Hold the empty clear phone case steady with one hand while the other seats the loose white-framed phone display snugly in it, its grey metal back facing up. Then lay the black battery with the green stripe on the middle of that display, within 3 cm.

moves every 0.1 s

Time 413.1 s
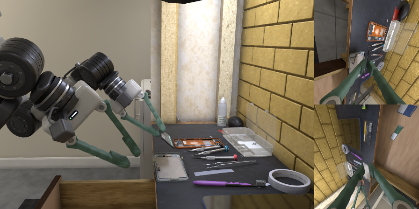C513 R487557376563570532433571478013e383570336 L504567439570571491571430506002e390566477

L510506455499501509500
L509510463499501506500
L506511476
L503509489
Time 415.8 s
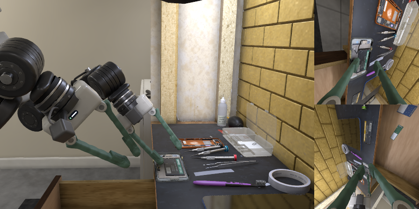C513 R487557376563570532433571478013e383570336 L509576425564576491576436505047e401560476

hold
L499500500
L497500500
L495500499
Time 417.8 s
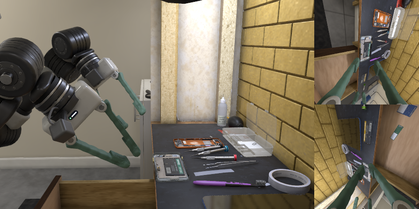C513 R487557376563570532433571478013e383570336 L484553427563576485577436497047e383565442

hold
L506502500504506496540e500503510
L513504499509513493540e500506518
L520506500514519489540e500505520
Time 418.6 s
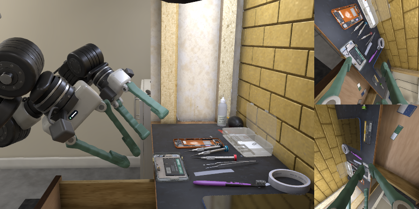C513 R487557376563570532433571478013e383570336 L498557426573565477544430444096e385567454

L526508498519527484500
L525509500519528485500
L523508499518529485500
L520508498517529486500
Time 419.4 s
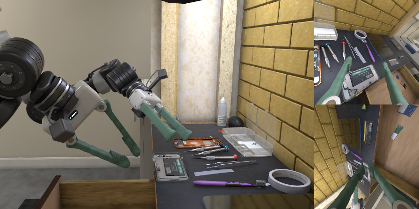C513 R487557376563570532433571478013e383570336 L515564425562553442447474419096e402557488

L497507499511534491500e532469527
L493507500510535493500e535459532
L490509500510535494500e538450532
L490510499509533495500e539446524
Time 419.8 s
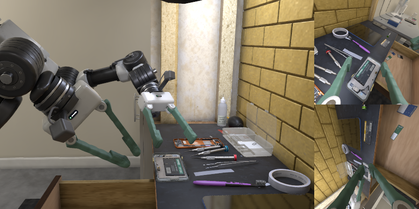C513 R487557376563570532433571478013e383570336 L512568424534558426411493454096e416541500

L489512498508531496500e539445510
L490512498507528497500e536446498
L491510498506524497500e534451488
L494513498504515498500e523468488
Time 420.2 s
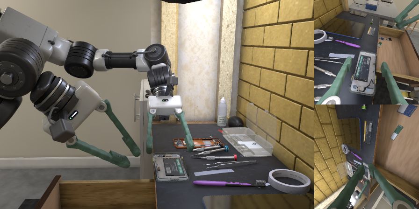C513 R487558376563571532433571478013e383570336 L508573423508563423400501491096e432519501

L498517497502506500500e510486491
L500519497e502497494
L501515497e500501495
L500511497e500502498
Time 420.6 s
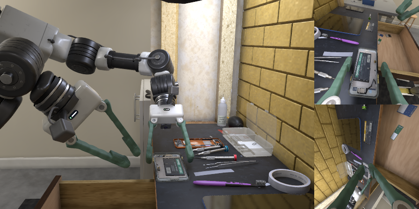C513 R487557376563570532433571478013e383570336 L508580422505564424400500493096e435515498

L499508497e500501500
Le500500501
hold
hold
L500501500500500500480
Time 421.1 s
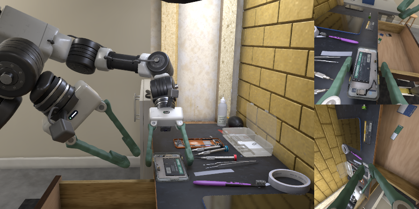C513 R487557376563570532433571478013e383570336 L508581422505564424400500493096e435515498

L500502500
hold
L500499500
L500493501500499500500e498495509
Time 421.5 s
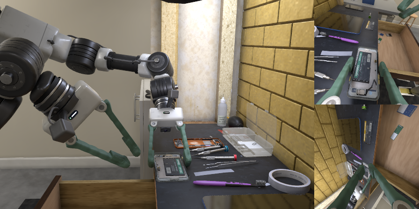C513 R487557376563570532433571478013e383570336 L508582422505564424400500493083e435515497

L501485504500498500500e496492517
L503477512500493500491e489495530
L504474521500488500500
L505480530499484499500
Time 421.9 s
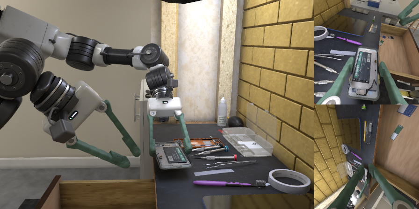C513 R487558376563570532433571478013e383570336 L509575425511565425401500485082e430514509

L506490535499481500500
L507496537499480500500
L507496537499480500500
L506497537499479500500e470515524
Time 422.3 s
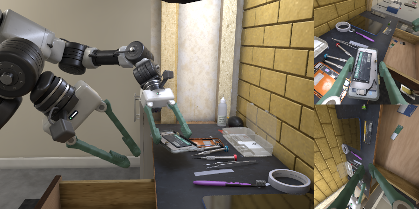C513 R487558376563570532433571478013e383570337 L512570442535564432411500455082e417519524

L506497537500479499500e471514520
L507497537500480499500
L507497537500480500500
L506497537500479500500
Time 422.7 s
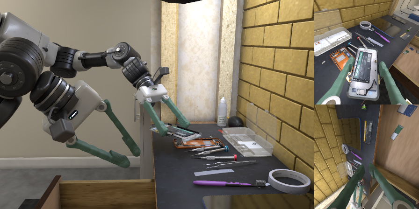C513 R487557376563570532433571478013e383570337 L515569459554564446429500430082e406524532

L506497537500479500500
L506498538500480500500
L506499537500480500500
L506500537500479499500
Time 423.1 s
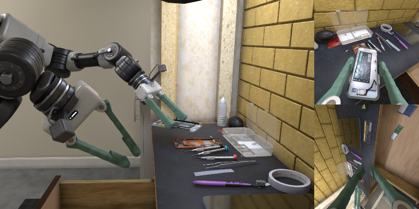C513 R487557376563570532433571478013e383570337 L517568475568564464454500411082e399524537

L506501538500479499500
L505502538500479500500
L505504538500479500500
L505505537501480500500
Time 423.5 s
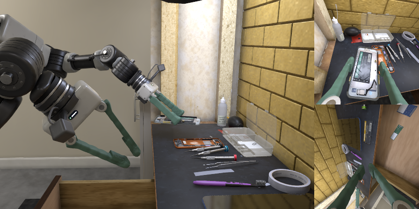C513 R487557376563570532433571478013e383570336 L520569492576564487484500401082e395526539

L505508537501480500500
L504516533500482500500
L503524527500485500500
L502524516500491500500
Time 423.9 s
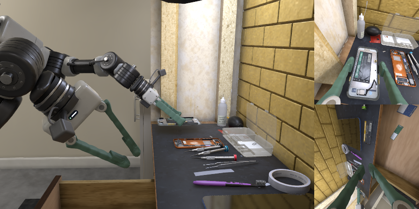C513 R487557376563570532433571478013e383570336 L522576506576564508510500401082e394529538

L501520506
L500511501501499499500
L499505500
L499501499500500500500
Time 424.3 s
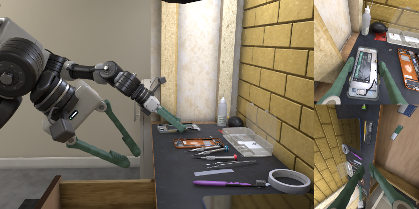C513 R487557376563570532433571478013e383570336 L522582508576564511514500401082e393531537

L500500500
hold
hold
L500500500500500500514
hold
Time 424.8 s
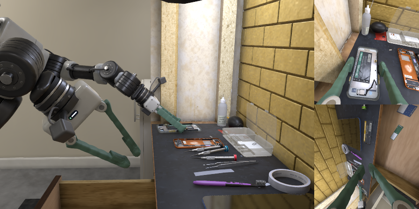C513 R487557376563570532433571478013e383570336 L522582508576564510514500401082e393531536

hold
hold
hold
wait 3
L500498500
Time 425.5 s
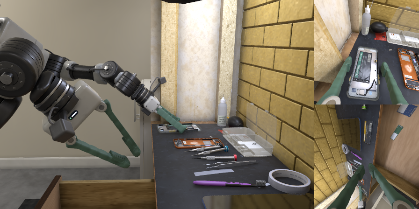C513 R487557376563570532433571478013e383570336 L522582508576564510514500401096e393531536

L498489499
L493478499
L482469497
L470466495
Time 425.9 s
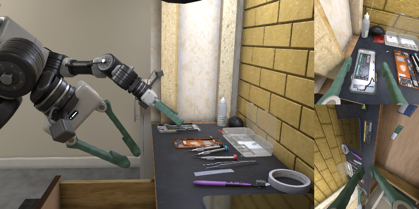C513 R487558376563570532433571478013e383570336 L518573507576564511514500401096e391528539

L461468493
L457473492
L457476492
L460478493
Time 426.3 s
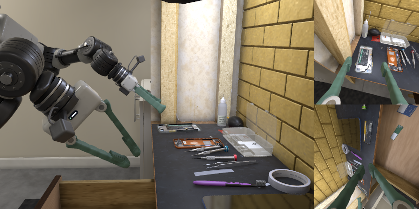C513 R487557376563570532433571478013e383570337 L503562504577563510514500401096e384523546

L469483495
L479490497
L489495498
L496498499
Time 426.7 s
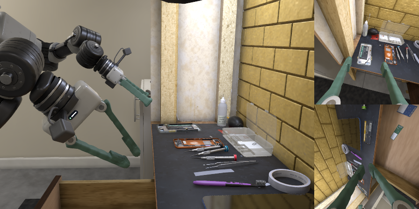C513 R487557376563570532433571478013e383570336 L491555502577564511514500401096e382519549

hold
hold
L499500500
hold
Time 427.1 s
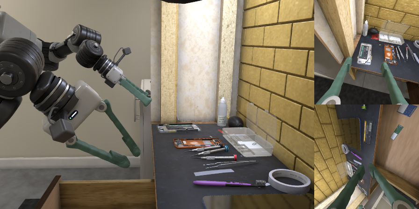C513 R487557376563570532433571478013e383570336 L490555502576564510514500401096e382519549

L500500500
hold
hold
hold
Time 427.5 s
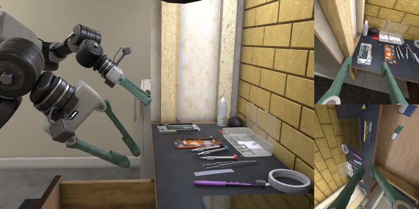C513 R487557376563570532433571478013e383570336 L490555502576564510514500401096e382519549

hold
hold
hold
hold
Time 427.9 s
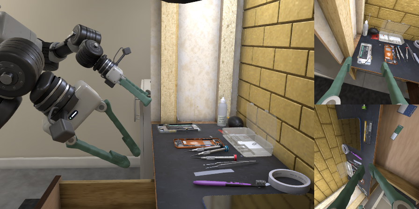C513 R487557376563570532433571478013e383570336 L490555502576564510514500401096e382519549

done
